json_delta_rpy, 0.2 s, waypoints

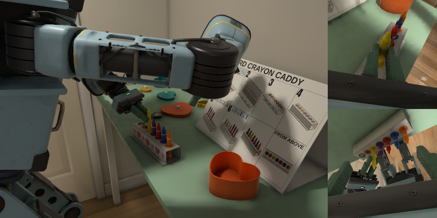R 459 -195 193, -42 20 -88, -42 -91 -1, 110. L 360 -93 96, 33 -84 -43, -93 -37 1, 13. Base. Camera -2 -818 500, 46 78 -42, 86 -52 -2

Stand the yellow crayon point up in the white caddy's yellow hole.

{"right": {"position": {"x": 0.0, "y": 0.1, "z": 0.0}}, "left": {"position": {"x": 0.1, "y": 0.0, "z": -17.4}, "rotation": {"roll": -0.1, "pitch": 0.0, "yaw": 0.0}, "grip": 0.08}, "base": {"forward": 0.1, "left": 0.0, "turn_left": 0.0}}
